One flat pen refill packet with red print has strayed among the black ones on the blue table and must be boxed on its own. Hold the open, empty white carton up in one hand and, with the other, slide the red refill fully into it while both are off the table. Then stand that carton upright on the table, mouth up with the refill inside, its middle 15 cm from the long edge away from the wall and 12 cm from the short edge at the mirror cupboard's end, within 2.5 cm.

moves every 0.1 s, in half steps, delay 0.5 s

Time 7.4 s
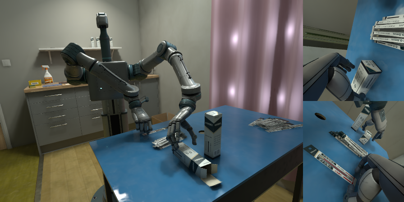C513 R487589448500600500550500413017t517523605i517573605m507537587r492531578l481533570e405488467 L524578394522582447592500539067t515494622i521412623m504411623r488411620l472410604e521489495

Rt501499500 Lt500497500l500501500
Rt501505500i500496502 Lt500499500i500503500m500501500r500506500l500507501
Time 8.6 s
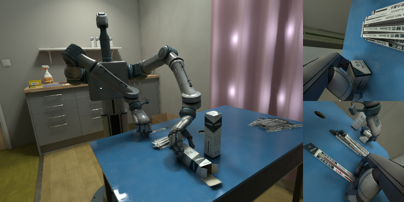C513 R487589448501600499549499413007t518529604i518566604m507537587r492531578l481533570e405488467 L524584393522582447592500539040t515483623i521428623m504428623r488428620l472425608e522493493

Rt500501499i500498500m500499499r500500499l501499499 Lt500490498i500504499m500504499l500501500
Rt501502498i501497499m500498496r500499496l501499497 Li500505499m500505499r500502500
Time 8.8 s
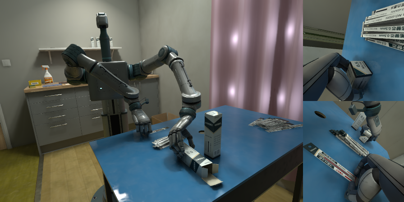C513 R487589448500600499550499413003t517531604i518562604m507537587r492531578l481533570e405488467 L524584394522582447592500539040t515485623i521430623m504429623r488430620l472431608e522493493

Rm500498496l502499496
Rt500504499i501496499m500498496r500499496l502499496 L500498500
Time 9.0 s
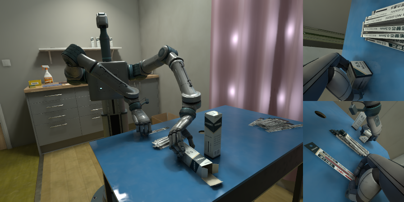C513 R487589448500600499550499413003t517532604i518562604m507537587r492531578l481533570e405488467 L524584394522582447592500539038t516482622i521429623m504429623r488430620l472432608e522493493

R500498502t499503499m500498496r500499496l502500496 L500490500
R500490502m500498496r500499496l501499496 L500480500
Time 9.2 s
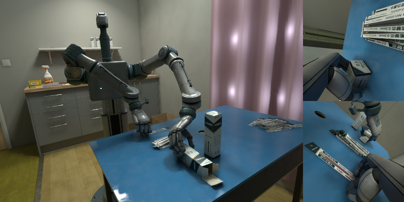C513 R487589448500600499550499413003t517531604i519561604m507536587r492531578l481532570e405488467 L524584393522582447592500539038t516482622i521428623m504429623r487430619l472432608e522493493

R499478498i500495498m500499496r500499496l501499496 L494462501497504497500e494472509
R496466491496498501500m500499496r500499496 L487448503491506494500e498462518
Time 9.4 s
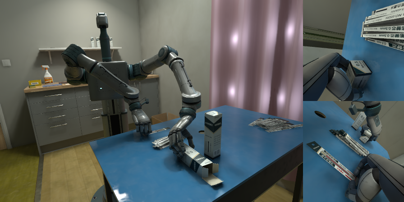C513 R487589448500600499549499413001t518532604i519561604m507535584r492530575l482532567e405488467 L524584393522582447592500539037t516482622i521429623m504429623r487430620l472432608e522493493

R491452484491494502500m500499496r500499496l500500498 L482442506486508491500e506460528
R490440479487492503500 L482448508486508491500
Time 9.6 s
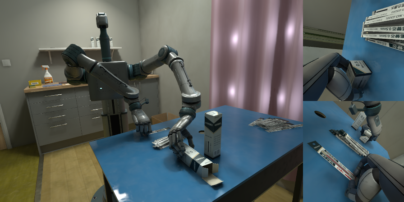C513 R487589448500600500550500413000t518533604i519562605m507533581r492530573l483531564e405488467 L524583393522582447592500539037t516482622i521429623m504429623r487430620l473432608e522493494

R489438477487492503500m500500497r500500497l500501499 L488468506491506496500
R489444475487494503500
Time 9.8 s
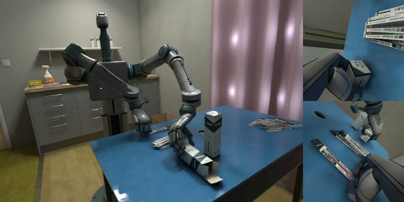C513 R487587448500600500550500413000t518533604i519562605m507533579r492529571l483530562e404486468 L524580393522581446593500538037t516482622i521429623m504429623r487430620l473432608e522490495

R493466484
hold
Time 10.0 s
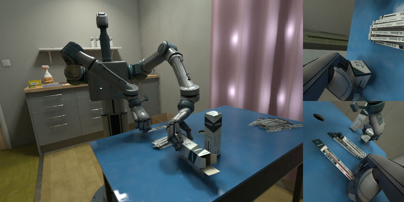C513 R486582446499600496551497414000t518533604i518562605m507532576r492528569l483530560e403483468 L522573394523577441594498535037t516482622i521429623m504429623r487430620l473432608e522485498

Ri501495497m500500499r500501498 Lt499491499r500503499
hold
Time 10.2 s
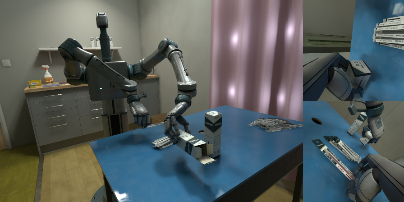C513 R485573443498599490555492417000t518533604i518562605m507532574r492528568l483531559e400479470 L520569395523574437594498533037t516482622i521429623m504429623r487430620l472432608e523483500

R500498498498498501500 L498500501499500498500
R494482492491496502500 L490498506493502494500r501501500
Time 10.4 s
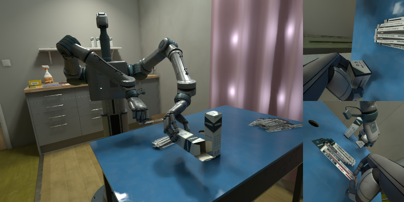C513 R484570441498599488555491417000t518533604i518562605m507532574r492528567l483531559e399476471 L520569394523574437594498533037t516482622i521429623m504429623r487430620l472432608e524483500

R487464485485492503500 L485494511488506491500
R481446477476488505500 L478492517480508487500e547518544
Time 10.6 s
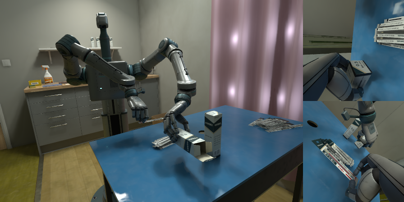C513 R484570441498599488555491417000t518533604i518562605m507532573r492529567l483531559e399476471 L520569394523574437594498533037t516482622i521429623m504430623r487430620l472432608e524483500

R476434472472484506500 L470492522475510484500e565538558
R474426469470482507500 L468490523471512483500e573560566
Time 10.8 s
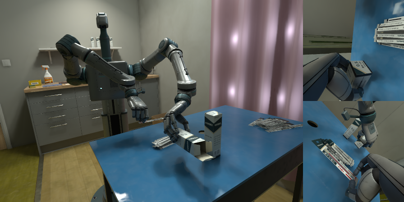C513 R484570441497599487556491417000t518533604i518562605m507532573r492529566l483531559e399476471 L520569394524574437594498533038t516482623i521429623m504430623r487431619l472432608e524483501

R474426469468482507500 L468488521472514481500e566574562
R475428467468484507500 L471488520472512481500
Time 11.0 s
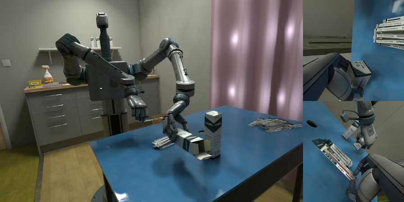C513 R483566439497598482558487420000t518533604i518562605m507532573r492529566l483531559e397473473 L519568395525570433595496531038t516482623i521429623m504430623r488430620l472432608e526483503

R473428467470484507500 L471488520472512481500
R473428467470484507500 L470488522472512481500
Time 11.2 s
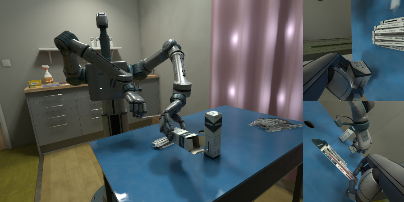C513 R480559436496596471563480425000t518533604i518562605m507532573r492529566l483531559e394469476 L515567397526562426596493528038t516482623i521429623m504430623r488430620l472432608e533487510

R475428467468484507500 L470488522470512481500
R475428467468482507500 L470490522470512481500
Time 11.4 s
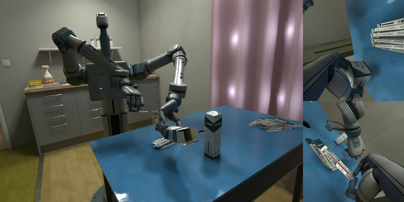C513 R477551432496591460569473432000t518533604i518562605m507532573r492529566l483531559e391464479 L512566400526552419597489524038t516482623i521429623m504430623r488430620l472432608e540495516

R475430467470482507500 L471490520472512481500
R471430465470484507500e451492509 L471488520472512481500
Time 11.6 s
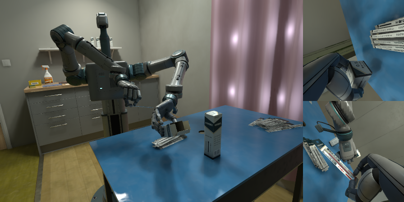C513 R475542428497586449573467440000t518533604i518562605m507532573r492529566l483531559e387460482 L508564402526542413597485521037t516482623i521429623m504430623r488430620l472432608e544502522

R471430465468484505500e447498506 L471488520472512481500
R473430465468482505500e447500506 L469488519472512481500e500548525
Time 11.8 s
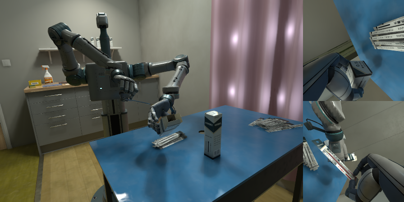C513 R472534424498579439578462449000t518533604i518562605m507532573r492529566l483531559e383457485 L505562404524530408596480519037t516482623i521429623m504430623r488430620l472432608e547509526

R473428467468482507500e446502504 L469488519472514481500e499544520
R473430467470484507500e445508498 L469488518470514481500
